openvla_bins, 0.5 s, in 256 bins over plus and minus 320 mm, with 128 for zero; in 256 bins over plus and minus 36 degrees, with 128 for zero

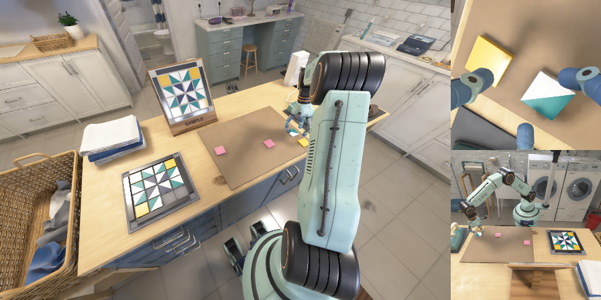R 370 -102 766, 11 77 63, -40 -54 74, 66, tips 0 -41 147, 36 20 147, -36 20 147. Base. Camera 601, 0 -61 -79

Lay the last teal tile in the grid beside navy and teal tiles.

128 132 134 128 128 128 119 128 128 128 128 128 128 128 128 128 128 128 128
